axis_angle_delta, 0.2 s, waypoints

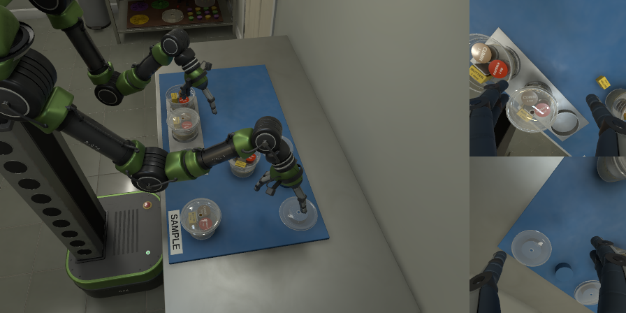R 664 -359 147, 0 0 -100, -73 69 0, 126, tips 0 -75 145, 12 74 147, -12 74 146. L 473 81 146, 5 3 -100, 67 -74 1, 122, tips 0 70 146, 12 -69 147, -12 -69 147. Base. Camera 425 -849 985, 12 61 -78, 99 -17 2

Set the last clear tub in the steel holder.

right position: 0.0 0.0 0.0; thumb: 0.0 0.0 0.0; index: 0.0 0.0 0.0; middle: 0.0 0.0 0.0
left position: 3.9 -7.4 0.3; rotation: 0.23 -0.39 -0.89 4.5; gripper: 12.1; thumb: 0.0 -0.1 0.0; index: 0.0 0.0 0.0; middle: 0.0 0.1 0.0
base: 0.0 0.0 0.0
